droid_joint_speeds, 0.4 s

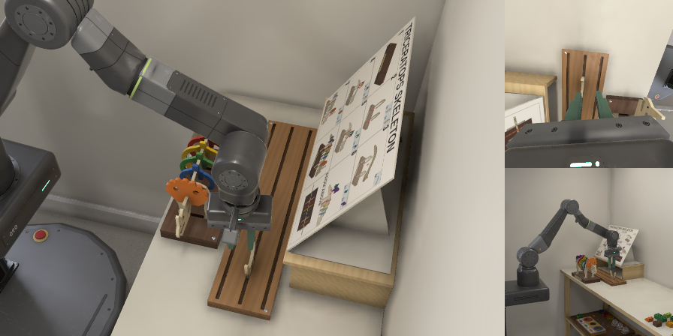R joints -5 50 66 0 63 80, 663 -14 123, 0 0 -100, -97 -26 0, 26. Torso joints 419. Camera 880 -601 1072, -20 62 -76, 95 32 0

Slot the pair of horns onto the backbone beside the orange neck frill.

[0.04, 0.13, -0.13, -0.01, 0.01, 0.36, 0.77, 0.000]
